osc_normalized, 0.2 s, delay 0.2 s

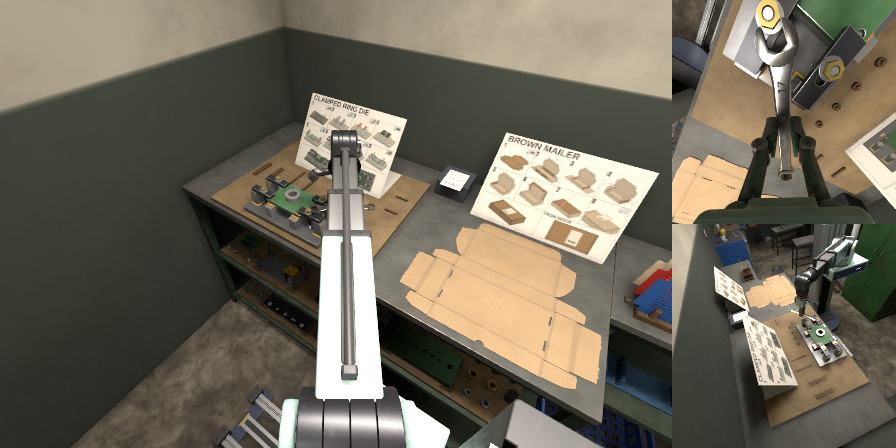R 421 -552 122, 0 -1 -100, 60 -80 1, 17. Base. Camera 1 102 792, 41 -59 -70, -83 -56 0

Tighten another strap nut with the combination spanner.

[0.020, 0.025, 0.001, 0.000, 0.000, 0.000, 0.82, 0.000, 0.000, 0.000]
